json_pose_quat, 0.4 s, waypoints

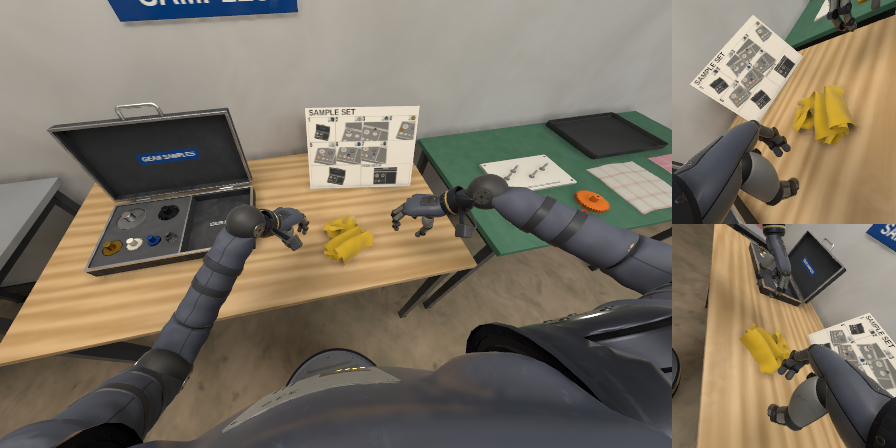R 428 -294 153, 2 3 -100, 63 77 4, 45, tips 15 17 125, 24 76 125, 6 76 125, -10 40 66, -21 39 60. L 488 21 125, 1 -1 -100, -75 66 -2, 40, tips 15 -20 124, 23 -74 126, 6 -74 125, -10 -40 66, -21 -39 60. Base. Head -13 54. Camera 121 -16 682, 57 -13 -81, -22 -98 0
{"right": {"position": [0.428, -0.294, 0.153], "rotation": [0.006, 0.336, 0.942, 0.017], "gripper": 0.045, "thumb": [0.015, 0.017, 0.125], "index": [0.024, 0.076, 0.125], "middle": [0.006, 0.076, 0.125], "ring": [-0.010, 0.040, 0.066], "little": [-0.021, 0.039, 0.060]}, "left": {"position": [0.488, 0.021, 0.125], "rotation": [0.005, -0.415, 0.910, -0.007], "gripper": 0.040, "thumb": [0.015, -0.020, 0.124], "index": [0.023, -0.074, 0.126], "middle": [0.006, -0.074, 0.125], "ring": [-0.010, -0.040, 0.066], "little": [-0.021, -0.039, 0.060]}, "base": [0.000, 0.000, 0.000], "head": [-0.219, 0.950]}

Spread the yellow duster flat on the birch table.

{"right": {"thumb": [0.015, 0.016, 0.125], "middle": [0.006, 0.077, 0.125]}, "left": {"position": [0.458, -0.127, 0.095], "rotation": [0.001, -0.277, 0.961, 0.000], "thumb": [0.015, -0.019, 0.124], "index": [0.023, -0.075, 0.126], "middle": [0.006, -0.075, 0.125]}}
